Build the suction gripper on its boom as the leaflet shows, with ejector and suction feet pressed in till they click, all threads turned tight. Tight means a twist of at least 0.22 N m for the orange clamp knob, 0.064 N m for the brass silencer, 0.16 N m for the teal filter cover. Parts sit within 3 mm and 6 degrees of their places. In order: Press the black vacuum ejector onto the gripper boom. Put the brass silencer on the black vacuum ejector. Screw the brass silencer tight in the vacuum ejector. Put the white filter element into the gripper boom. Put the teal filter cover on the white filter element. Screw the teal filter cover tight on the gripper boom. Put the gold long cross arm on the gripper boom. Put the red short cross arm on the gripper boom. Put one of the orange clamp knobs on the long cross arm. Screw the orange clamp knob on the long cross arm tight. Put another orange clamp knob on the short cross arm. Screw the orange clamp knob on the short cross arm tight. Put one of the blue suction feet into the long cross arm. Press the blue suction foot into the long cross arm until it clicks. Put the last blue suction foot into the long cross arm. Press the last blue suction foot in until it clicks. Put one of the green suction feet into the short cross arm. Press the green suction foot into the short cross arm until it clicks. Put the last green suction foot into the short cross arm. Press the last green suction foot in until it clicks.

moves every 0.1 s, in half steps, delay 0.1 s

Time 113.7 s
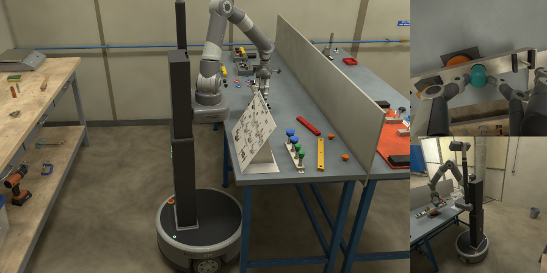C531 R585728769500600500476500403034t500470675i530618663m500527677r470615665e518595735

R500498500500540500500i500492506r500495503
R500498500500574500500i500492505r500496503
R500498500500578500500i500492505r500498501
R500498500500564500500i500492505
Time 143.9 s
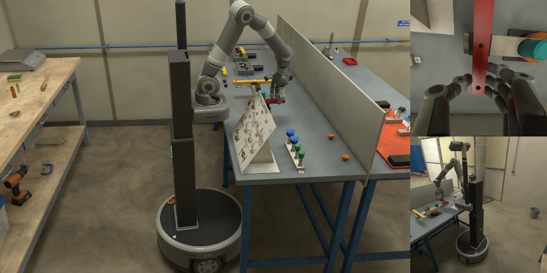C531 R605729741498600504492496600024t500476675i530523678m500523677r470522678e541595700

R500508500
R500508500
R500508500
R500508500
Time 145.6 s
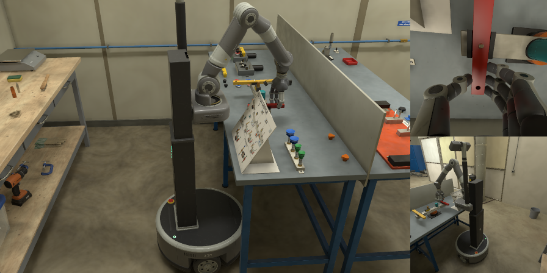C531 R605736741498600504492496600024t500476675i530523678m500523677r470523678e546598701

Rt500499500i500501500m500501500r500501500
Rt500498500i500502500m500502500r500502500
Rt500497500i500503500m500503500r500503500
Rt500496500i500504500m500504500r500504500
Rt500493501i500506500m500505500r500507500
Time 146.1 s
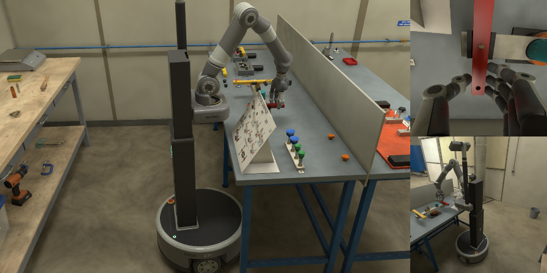C531 R605736741498600504492496600030t500472675i530526678m500526678r470525679e546598701

R502496500t500495501r500505500
R502478500496500497500
R500464500493500497500i500501500
R498474502m500501500
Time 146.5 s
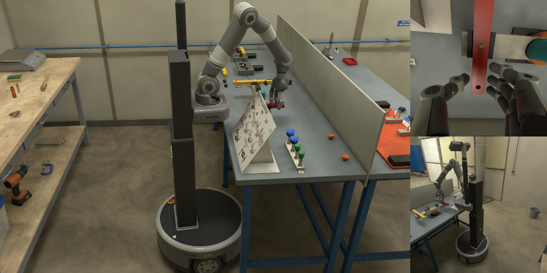C531 R605735741499600503492497600039t500468676i530531678m500530678r470531679e545597701

R500492502496500499500
R502500500
hold
Rt500499500i500501500r500501500
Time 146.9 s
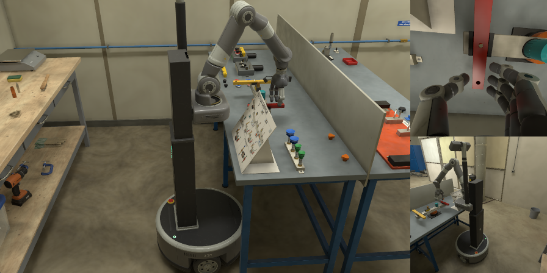C531 R605731741500600499492500600040t500467676i530531678m500531678r470531679e543596702

Rt500491503i500513503m500509503r500514503
Rt500472506i500540504m500528505r500545502
Rt500453503i500570492m500547502r500565494
Rt500451498i500574479m500547498r500572479
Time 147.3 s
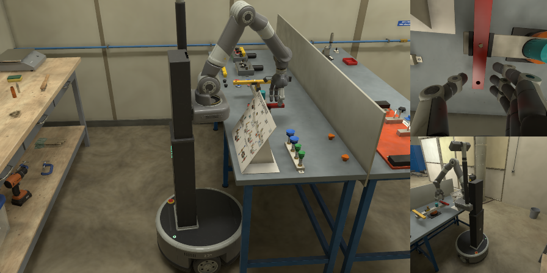C531 R605731741500600499492500600074t500452681i530557683m500549683r470560683e543596702

Ri500553476m500533495r500551476
hold
Rt500490496i500509492r500511491
Rt500495498
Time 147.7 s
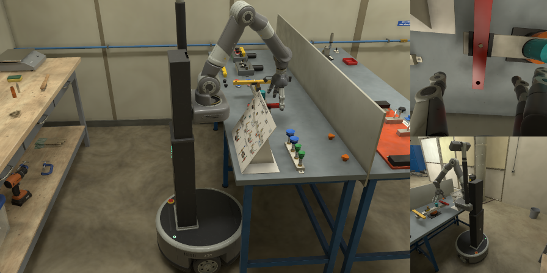C531 R605731741500600500492500600152t500411678i530621660m500589679r470621660e543596702

R504500499t500501499i500503497m500497500
R520500492t500511499m500489499
R542502483m500489499
R571514471500498498500t500509499m500490499
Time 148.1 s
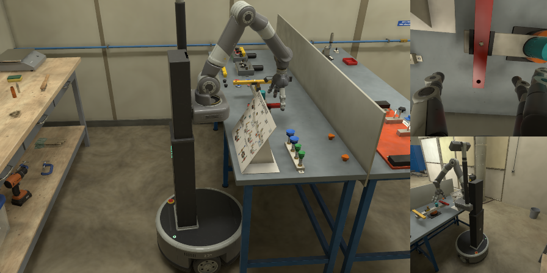C531 R608731740500600499492500600143t500416677i530620661m500582679r470624657e545597702

R593528461501498496500t500508499m500488500
R602534454501498494500t500507499m500487500
R603534452501498494500t500507500m500487500
R598530445501498492500t500507500m500488500
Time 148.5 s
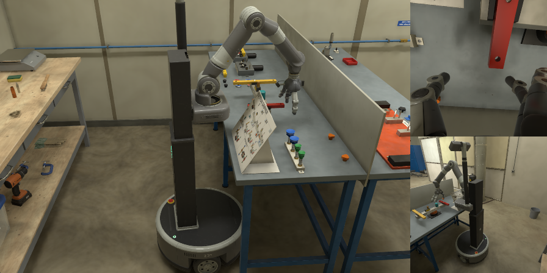C531 R628737731502600500490500600119t500425676i530621661m500567678r470624657e560606698

R595528437501496492500t500507500m500487500
R591526426501496492500t500508500m500487500
R586524421501496492500t500509500m500488500
R583522416502498490500t500510500m500488500
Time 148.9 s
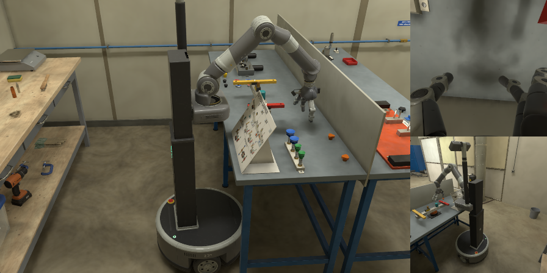C531 R646743719505600501488500599099t500432676i530621661m500554678r470624657e568613693

R579520415500498490500t500510500m500488500
R577520415499496494500t500510500m500490500
R574520420501496496500t500510500m500495500
R554522441501498496500t500510500m500497500
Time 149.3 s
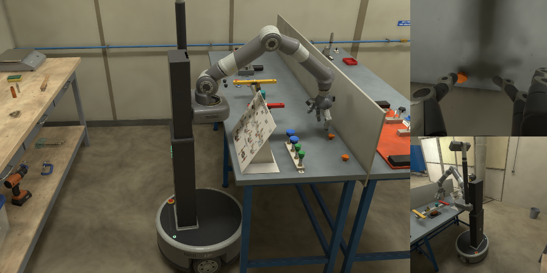C531 R664747700510599502486500599074t500442676i530621661m500540678r470624657e577624684

R531520463t500511500
R515510485t500512500
Rt500502499m500495499
R500500500t500510498i500501499m500482496r500495504
